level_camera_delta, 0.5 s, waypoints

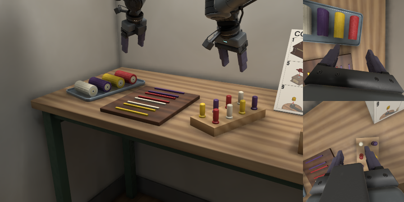R 269 285 1085, 25 91 34, 66 9 -74, 61. L -87 269 1380, -12 92 38, 76 -16 63, 74. Base. Camera 459, -1 35 94, 100 3 0

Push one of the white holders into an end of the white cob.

R525569493495477491470 L405544466495496508482 B500500500
